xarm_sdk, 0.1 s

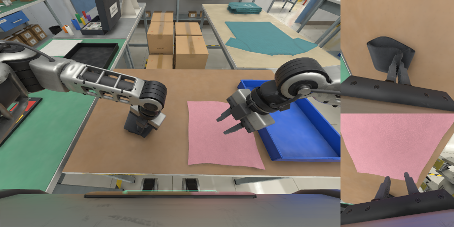R 302 -185 907, 5 29 -96, -94 -32 -15, 38. L 345 104 840, 16 30 -94, -45 -83 -34, 7. Base. Head 0 55. Camera 112 0 1246, 57 0 -82, 0 -100 0
right.set_servo_cartesian([302.0, -184.9, 906.7, -171.4, 15.0, -68.8])
right.set_gripper_position(293)
left.set_servo_cartesian([344.8, 103.9, 840.2, -160.3, 0.2, -28.2])
left.set_gripper_position(54)
base.move(0.0, 0.0, 0.0)
head.move(0.0, 55.0)

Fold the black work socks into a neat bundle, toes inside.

right.set_servo_cartesian([283.1, -250.8, 903.7, -173.8, 15.7, -77.4])
left.set_servo_cartesian([344.5, 101.5, 837.2, -160.0, 0.2, -28.6])
left.set_gripper_position(41)
base.move(-0.2, 0.0, 0.0)
